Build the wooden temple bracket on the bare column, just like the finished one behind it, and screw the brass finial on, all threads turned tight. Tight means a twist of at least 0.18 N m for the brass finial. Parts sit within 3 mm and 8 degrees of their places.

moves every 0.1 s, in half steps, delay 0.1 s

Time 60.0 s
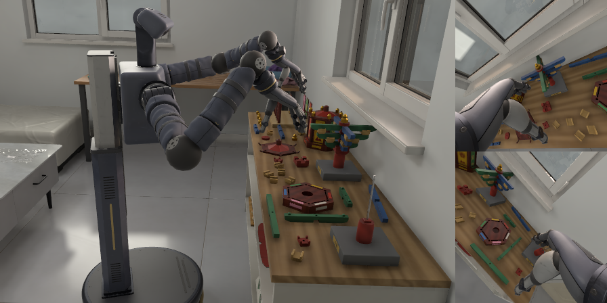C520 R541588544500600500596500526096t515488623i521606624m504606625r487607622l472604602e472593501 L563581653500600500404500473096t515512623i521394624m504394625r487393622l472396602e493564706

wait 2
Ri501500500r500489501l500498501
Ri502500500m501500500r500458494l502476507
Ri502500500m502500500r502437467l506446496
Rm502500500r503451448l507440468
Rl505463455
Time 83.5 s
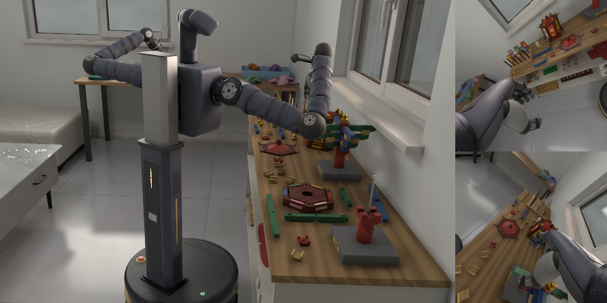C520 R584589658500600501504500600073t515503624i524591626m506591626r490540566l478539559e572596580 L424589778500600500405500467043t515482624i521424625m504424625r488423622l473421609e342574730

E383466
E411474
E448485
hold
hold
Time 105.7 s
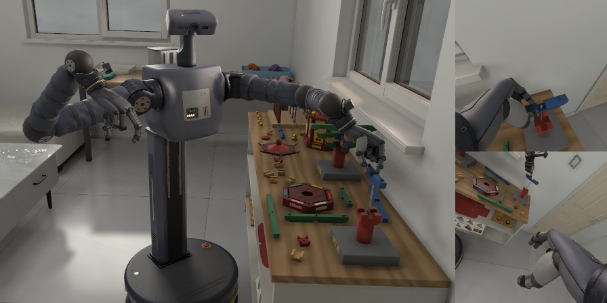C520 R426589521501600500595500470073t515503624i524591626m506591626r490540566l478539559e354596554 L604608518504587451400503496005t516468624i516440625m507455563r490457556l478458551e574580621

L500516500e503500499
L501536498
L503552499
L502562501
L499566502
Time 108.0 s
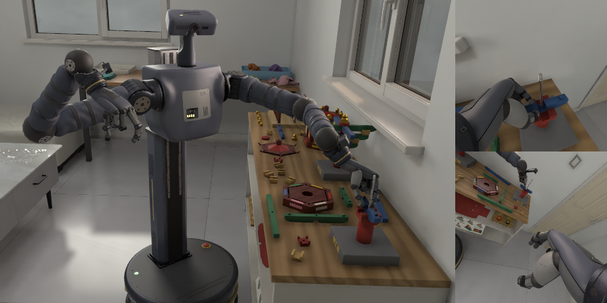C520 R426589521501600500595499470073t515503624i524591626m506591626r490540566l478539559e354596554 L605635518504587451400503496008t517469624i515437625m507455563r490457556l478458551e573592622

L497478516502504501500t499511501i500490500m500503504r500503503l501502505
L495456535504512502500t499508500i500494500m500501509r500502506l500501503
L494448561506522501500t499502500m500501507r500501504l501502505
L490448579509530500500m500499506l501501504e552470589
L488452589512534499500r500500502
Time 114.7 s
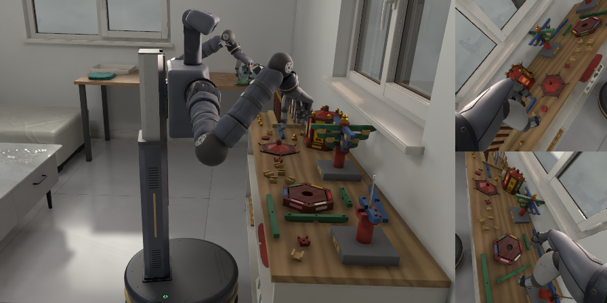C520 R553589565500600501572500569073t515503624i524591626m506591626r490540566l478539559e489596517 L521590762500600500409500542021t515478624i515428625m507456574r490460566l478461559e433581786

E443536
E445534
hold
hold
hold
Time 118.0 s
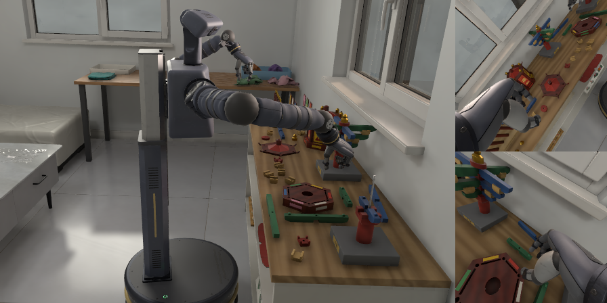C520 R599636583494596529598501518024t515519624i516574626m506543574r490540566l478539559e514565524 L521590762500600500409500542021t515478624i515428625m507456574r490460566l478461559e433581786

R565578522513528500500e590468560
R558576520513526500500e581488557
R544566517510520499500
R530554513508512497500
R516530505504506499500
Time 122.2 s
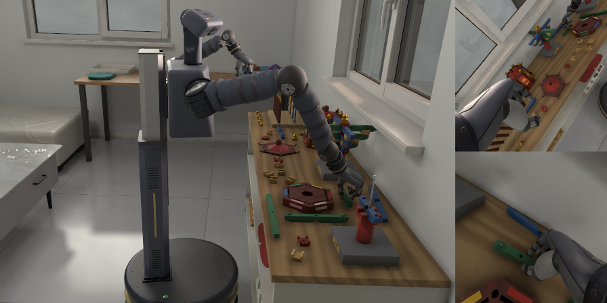C520 R614666589501599515600500497009t515529625i516563626m506543575r490540566l478539559e547554559 L521590762500600500409500542021t515478624i515428625m507456574r490460566l478461559e433581786

Rt499505500i500493500
Rt499502499i500497499
Rt500507498i501492497m500500498r500500499
R500502500t501513496i502487495m500500497r500500497l501500497
Rt502516495i503485495m500500497
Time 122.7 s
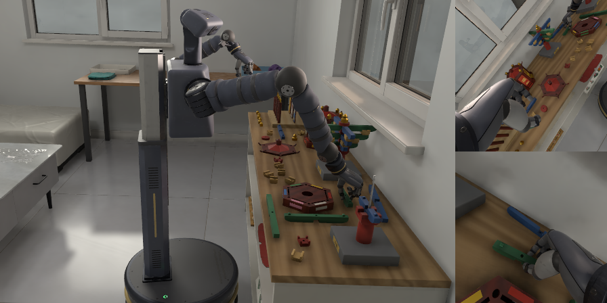C520 R614666589501599515600500496005t515531625i516559626m506544573r490540565l478539558e547555558 L521590762500600500409500542021t515478624i515428625m507456574r490460566l478461559e433581786

Rm500500497r500500497
R499496498t502516495m500500497r500500497l501501498
R498472488500506500500i502485494m500500497l501501498
R496448476500514500500m500500497r500500497l500500498e479452501
R494436464500524500500m500500497l500500498e472446497
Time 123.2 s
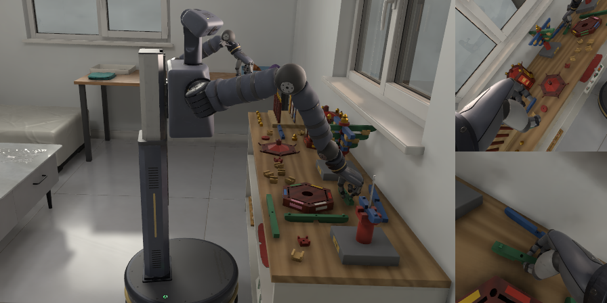C520 R614660586502599515600500491005t515532624i517559626m506544568r490540560l479540555e545550558 L521590762499600500409500542021t515478624i515428625m507456574r490460566l478461559e433581786

R491436455500534500500m500500497r500501497l500500498e466446493
R490438446502538499500e465450491
R489442443502538499500m500500497r500501498l500501498e464456487
R488444441501536502500e460464482
R488446441501536502500e457472474
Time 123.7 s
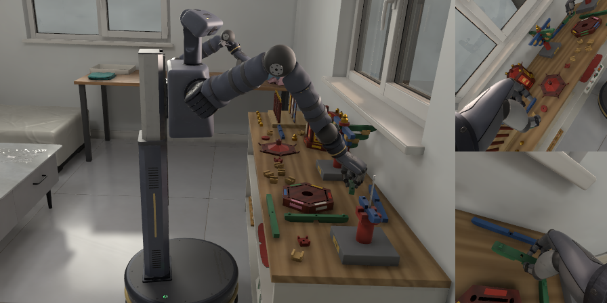C520 R611644571507599515591500459005t515532624i517559626m506544564r490541557l478541552e535537554 L521590762500600500409500542021t515478624i515428625m507456574r490460566l478461559e433581786

R488446441500536500500m500501498r499501499l500501499e457482466
R488448439500538500500e454492457
R488448439500538500500e454504452
R489448438500536500500e458500464
R489450438500536500500
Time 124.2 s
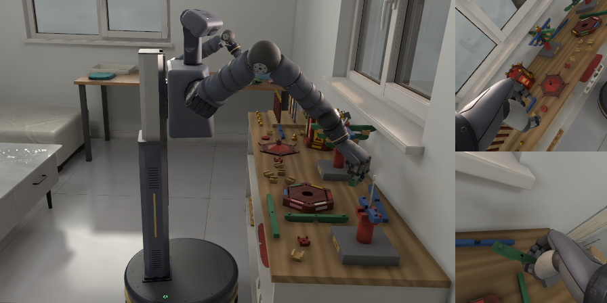C520 R608629555512598512571500430005t515532624i517559626m506545562r490542556l478542551e522535543 L521590762500600500409500542021t515478624i515428625m507456574r490460566l478461559e433581786

R489450438500538500500
R489450438500538500500
R489450436500536500500t503515496r500501500
R488450434500536500500
R488450434499538498500
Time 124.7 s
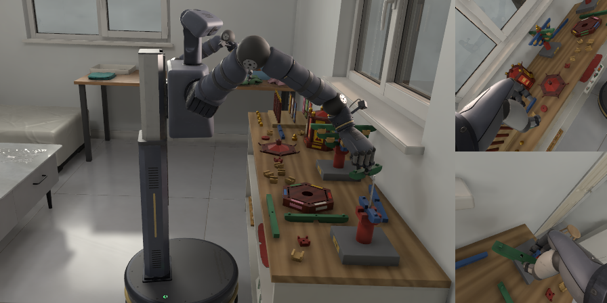C520 R605616537516598508542501409005t516532624i517559626m506545562r490543556l478542551e516532541 L521590762500600500409500542021t515478624i515428625m507456574r490460566l478461559e433581786

R489452436499538498500
R489452436500536500500e490504491
R489454436500536500500e494508489
R488460434500536500500
R490472440500528500500
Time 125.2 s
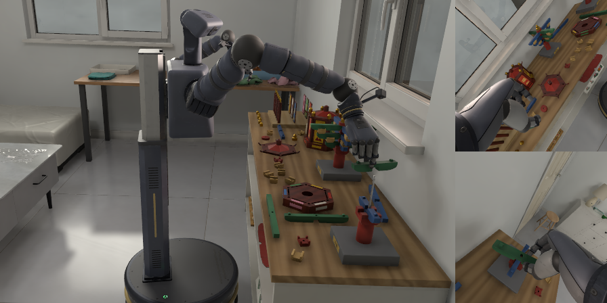C520 R602603519519598502508501400005t516532625i517559626m506545562r490543556l478542551e513532540 L521590762500600500409500542021t515478624i515428625m507456574r490460566l478461559e433581786

R491486450498520501500
R495496472
R499498490
hold
hold
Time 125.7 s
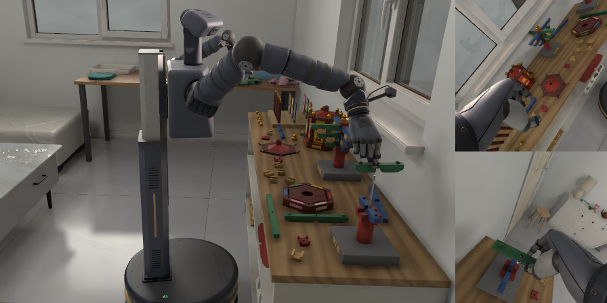C520 R601601512518598500500500400005t516532625i517559626m506545562r490543556l478542551e513532540 L521590762500600500409500542021t515478624i515428625m507456574r490460566l478461559e433581786

hold
R494524502498504501500
R490544501499506503500
R492538501
R498520501
hold
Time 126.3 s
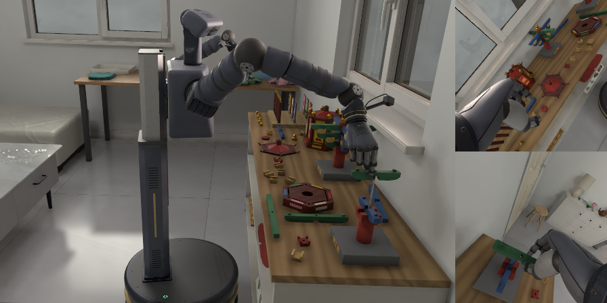C520 R599608512517599499497499400005t516531625i517559626m506545562r490543556l478542551e515534539 L521590762500600500409500542021t515478624i515428625m507456574r490460566l478461559e433581786

R500502500
hold
R500500500
hold
hold
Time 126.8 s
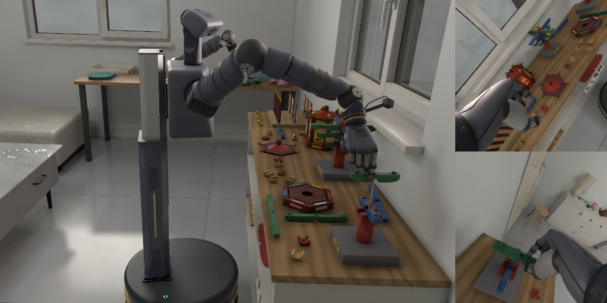C520 R599609512517598499497499400005t516531625i517559626m506545562r490543556l478542551e515534539 L521590762500600500409500542021t515478624i515428625m507456574r490460566l478461559e433581786

R501502502
R501504502
R501506502
R500508500
R498512501
R498512501
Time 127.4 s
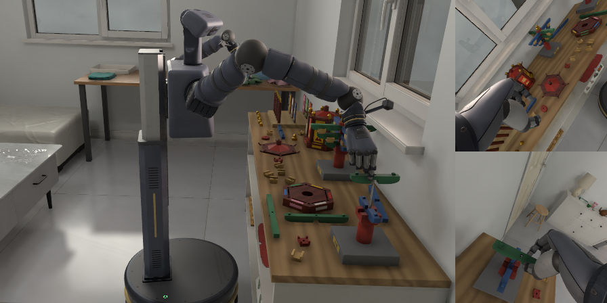C520 R599611512517598499497499400005t516531625i517559626m506545562r490543556l478542551e516535539 L521590762500600500409500542021t515478624i515428625m507456574r490460566l478461559e433581786

R500508500
hold
hold
Rt503516495i501486495
hold
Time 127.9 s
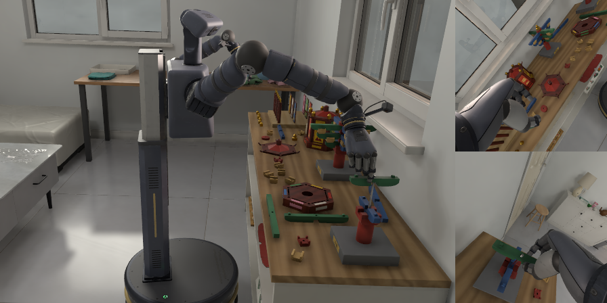C520 R599612512517598499497499400005t516531625i516559625m506545562r490543556l478542551e516535539 L521590762500600500409500542021t515478624i515428625m507456574r490460566l478461559e433581786

hold
R498522501
R497546499501500502500
R499566498
R501572497e526522502
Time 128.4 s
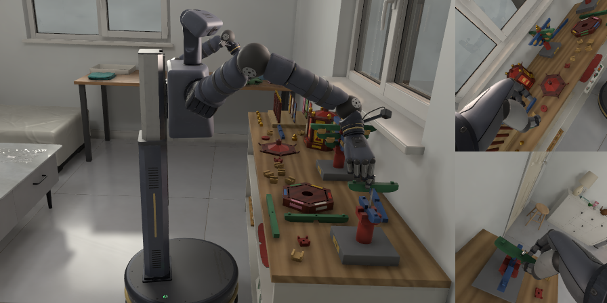C520 R599620512516599499497500400005t517531625i516559625m506545562r490543556l478542551e519538538 L521590762500600500409500542021t515478624i515428625m507456574r490460566l478461559e433581786

R500568500t500516495
R500554500
R498538501
R499522498
R500514500
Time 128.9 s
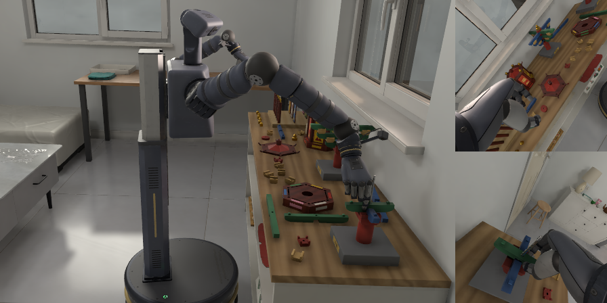C520 R599633512517599499497500400005t516532624i516559625m506545562r490543556l478542551e523543538 L521590762500600500409500542021t515478624i515428625m507456574r490460566l478461559e433581786

R500516500
R499516498
hold
hold
hold
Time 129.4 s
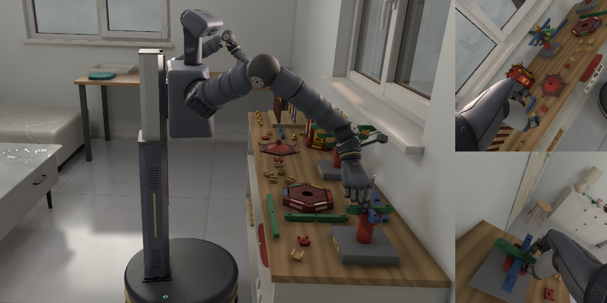C520 R599635512516599499497500400005t516532624i516559626m506545562r490543556l478542551e524544538 L521590762500600500409500542021t515478624i515428625m507456574r490460566l478461559e433581786

hold
hold
hold
R502502499501496502500
R503502501499492504500
hold
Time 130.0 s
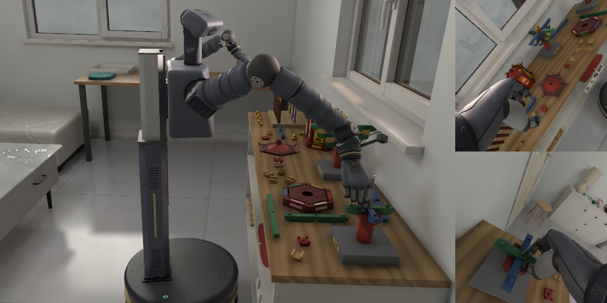C520 R599635512515599500499500400005t516532624i516559626m506545562r490543556l478542551e524544538 L521590762500600500409500542021t515478624i515428625m507456574r490460566l478461559e433581786

R502502499
hold
hold
hold
R500504500t500508498i501492498
Rt500499500i500499500
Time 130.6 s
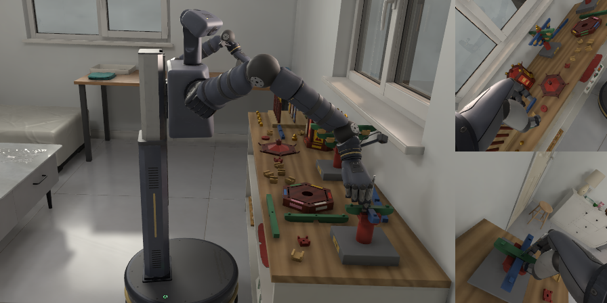C520 R599635512514599500500500400005t516532624i516560626m506545562r490543556l478542551e524544538 L521590762500600500409500542021t515478624i515428625m507456574r490460566l478461559e433581786

Rt500498500i500501500
Rt500497500i500502500
R500502500t500496500i500504500
R498498501500498500500t500492500i500509500m500500502r500499502l500499501
R485476501500494500500t499488500i499513499m500499507r500499504l501497503
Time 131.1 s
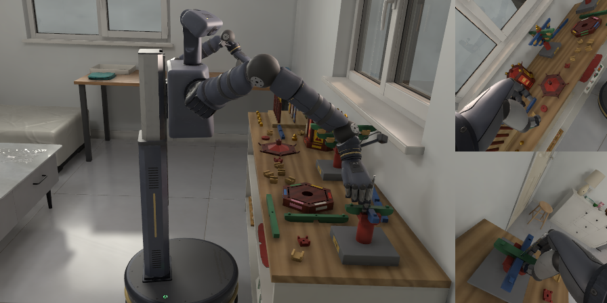C520 R599635512514599500501500400010t516529624i516563626m506545562r490543556l478542551e524544538 L521590762500600500409500542021t515478624i515428625m507456574r490460566l478461559e433581786

R469452502499488498500t499492500i499509499m500499505l500499504
R449440511500478494500t499498500i499503500m500500506r500499506l500499503e413458475
R434448523501468491500m500500506r500499505l501499505e394458475
R432488536501464491500r500499505e406474477
R441530550503464490500t500501500i501499500m500500502r500500502l501500504e432494479
